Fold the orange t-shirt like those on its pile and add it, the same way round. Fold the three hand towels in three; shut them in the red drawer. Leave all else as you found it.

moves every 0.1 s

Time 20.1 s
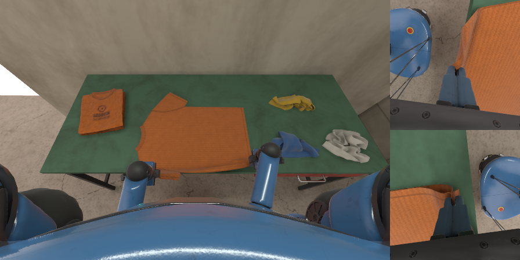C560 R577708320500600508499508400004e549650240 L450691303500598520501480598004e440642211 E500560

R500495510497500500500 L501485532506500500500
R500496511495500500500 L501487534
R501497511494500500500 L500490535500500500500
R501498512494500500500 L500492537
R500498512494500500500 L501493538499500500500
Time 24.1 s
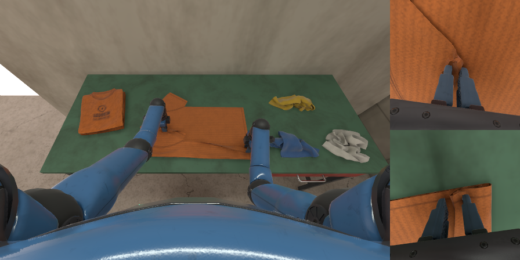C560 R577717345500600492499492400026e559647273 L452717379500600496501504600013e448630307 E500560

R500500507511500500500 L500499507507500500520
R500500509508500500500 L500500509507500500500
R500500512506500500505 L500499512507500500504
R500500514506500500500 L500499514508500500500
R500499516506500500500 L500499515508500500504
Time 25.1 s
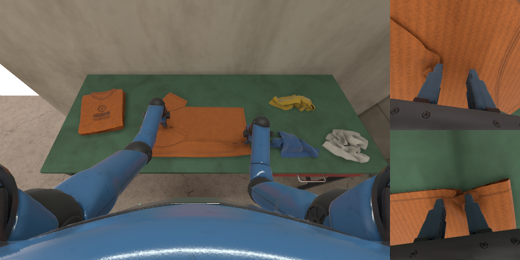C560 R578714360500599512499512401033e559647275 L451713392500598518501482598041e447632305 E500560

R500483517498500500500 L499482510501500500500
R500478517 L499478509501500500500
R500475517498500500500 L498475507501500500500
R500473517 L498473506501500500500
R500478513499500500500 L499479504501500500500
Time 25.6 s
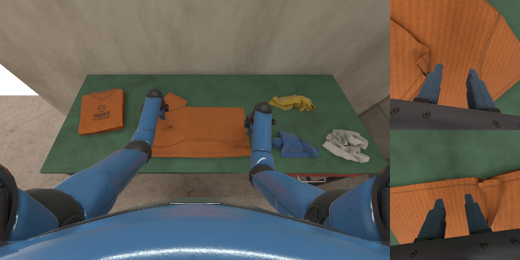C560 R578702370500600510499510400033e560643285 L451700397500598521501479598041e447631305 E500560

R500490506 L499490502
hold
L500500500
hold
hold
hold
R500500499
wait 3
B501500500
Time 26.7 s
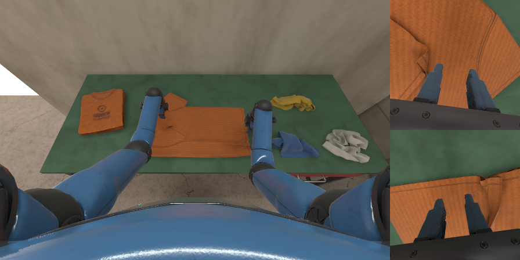C560 R578701370500600509499509400033e561642287 L451699397500598521501479598041e447631305 E500560

B504500500
B509500500
B514500499
B518500499
B521500500
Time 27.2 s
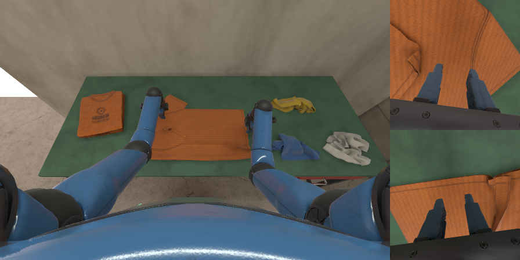C560 R578700371500600509499509400033e561642288 L451699397500598521501479598041e447631306 E500560

B525499500
B528499499
B530500499
B531500500
B532499500
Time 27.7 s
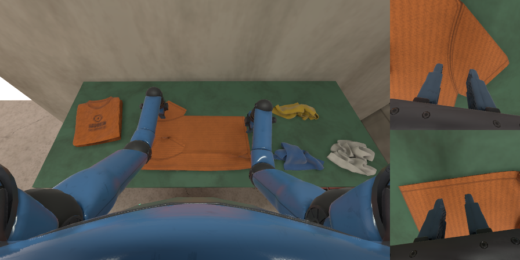C560 R578701371500600509499509400033e561642287 L450699397500598521501479598041e447631306 E500560

B532499499
B531500499
B530500500
B528499500
B526499499
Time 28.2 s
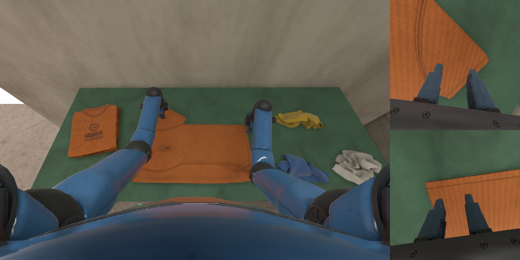C560 R578701370500600509499509400033e561642288 L451699397500598520501480598041e447631307 E500560

B522500499
B518500500
B514500500
R500498498 B510500500
B506500500
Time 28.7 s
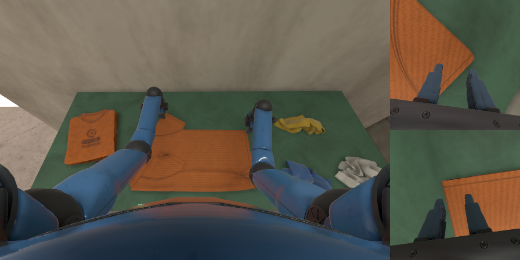C560 R578701370500600509499509400033e561642286 L451699396500598520501480598041e447631305 E500560

hold
hold
hold
hold
R500499500 L500499500
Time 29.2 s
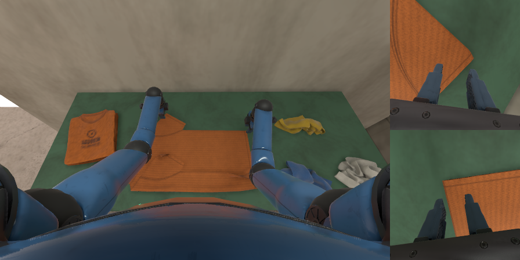C560 R578700371500600509499509400033e561642287 L451699397500598521501479598041e447631306 E500560

Re500506500 Le500507499
Re500511500 Le500512499
R500499500e500513501 Le500514499
Re500513501 Le500514499
Re500516502 Le500517500
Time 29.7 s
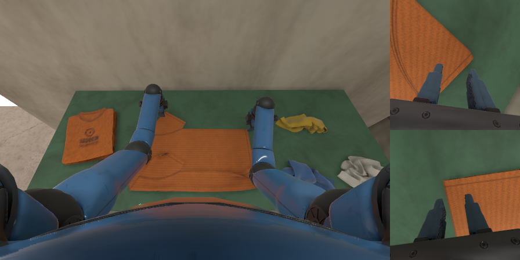C560 R578696370500600509499509400033e561643287 L451695397500598521501479598041e447633305 E500560

Re500518502 Le500519500
Re501518503 Le500519501
Re501518503 Le500519501
Re501518504 Le500519502
Re501518504 Le500519502
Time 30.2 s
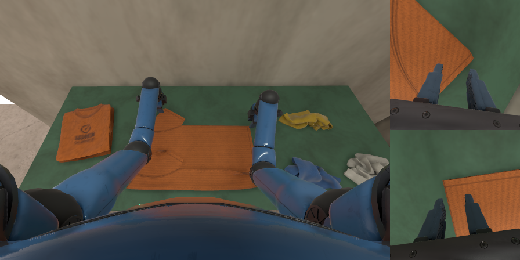C560 R578684370500600509499509400033e561641288 L451683397500598521501479598041e447632305 E500560

Re501518505 Le500518503
Re501518505 Le500518503
Re501517505 Le500517503
R500500500e501515505 Le500515503
Re501513505 Le500513503
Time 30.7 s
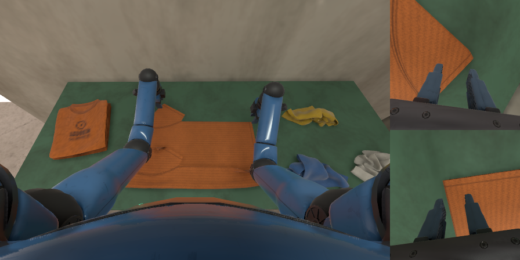C560 R578674370500600509499509400033e562641291 L451673397500598521501479598041e447632306 E500560

Re501510504 Le500510503
R500500500e501507503 L500500500e500507502
Re500505502 Le500505501
hold
hold
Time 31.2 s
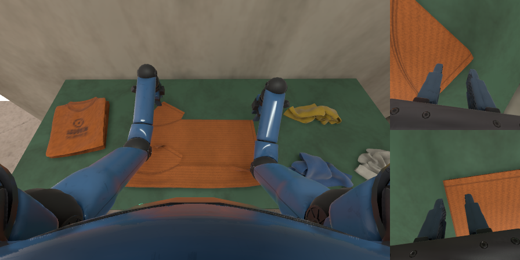C560 R578669370500600509499509400033e562639292 L451668397500598521501479598041e447630307 E500560

R500501499 L500501500
R500505500499500500500 L499505503498500500500
R500508501498500500500 L499509506496500500500
R499510502498500500500 L499511508496500500500
R499510501497500500500 L499511508496500500496
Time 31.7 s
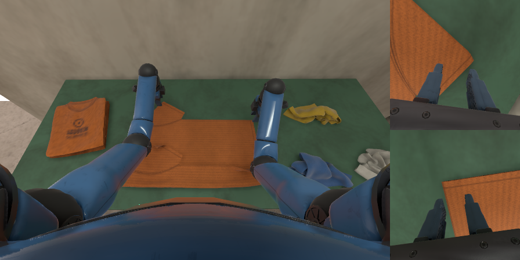C560 R578672371500600507499507400033e562639293 L450671399500599516501484599041e447627311 E500560

R500509501497500500500 L499511508496500500500
R500509501498500500500 L499510507496500500500
R500509501498500500500 L499510507497500500500
R500509501498500500500 L499510507497500500500
R499510501498500500500 L499510508496500500500
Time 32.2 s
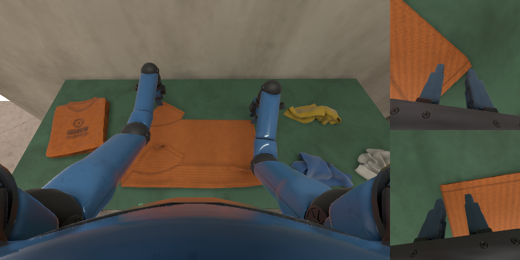C560 R578677372500600502499502400033e562638294 L450677403500600509501491600037e447619318 E500560

R499509501498500500500 L499509508496500500500
R500505501 L500505504
hold
hold
L500499500
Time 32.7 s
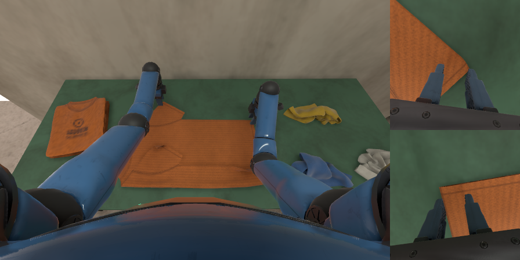C560 R577680372500600500499500400033e562637295 L450680405500600505501495600037e447614323 E500560

L500500500
hold
hold
R499500500
R499500501
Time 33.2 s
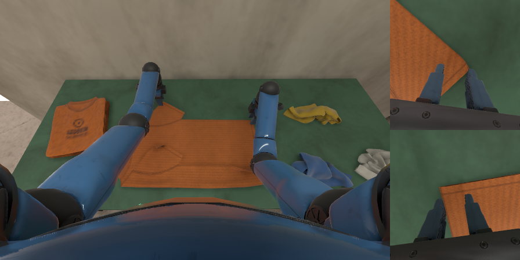C560 R577680372500600500499500400033e562637295 L450680405500600505501495600037e447614323 E500560

hold
hold
hold
R501504500 L500505500499500500500
R502509500 L501509501498500500500
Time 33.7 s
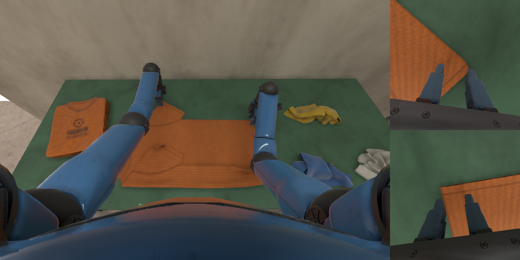C560 R577681372500600500499500400033e562637295 L450682405500600504501496600037e447613323 E500560

R502512500 L501511501498500500500
R501511501 L501511501498500500500
R501511501 L501511501498500500500
R501510500 L501510501498500500500
R501508500 L501507498
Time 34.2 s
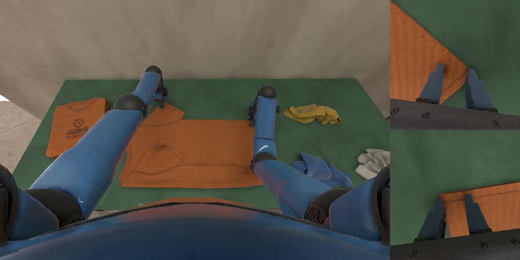C560 R578688373500600500499500400033e562638295 L450687406500600500501500600037e447600331 E500560

R501505500 L501503498e500490505
R500504500 L500503498e500494503
R500504499
hold
L500500500
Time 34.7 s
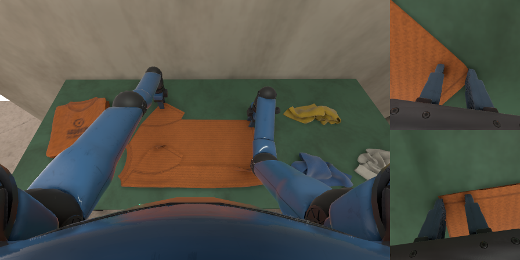C560 R578689373500600500499500400033e562638295 L450688406500600500501500600037e448598332 E500560

hold
hold
hold
Le500508497
Re500504500 Le500518493
Re500507500 Le500523492
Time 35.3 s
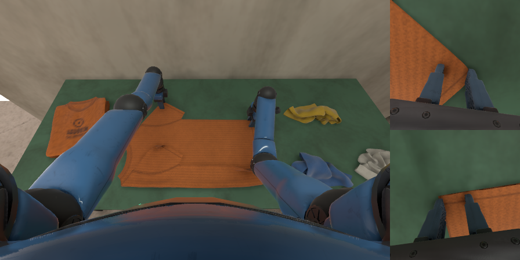C560 R578688373500600500499500400033e562638295 L450688406500600500501500600037e448601331 E500560

Re500509501 Le500523493
Re500510501 Le500521494
Re500510501 Le500518496
Re500509501 Le500514497
hold
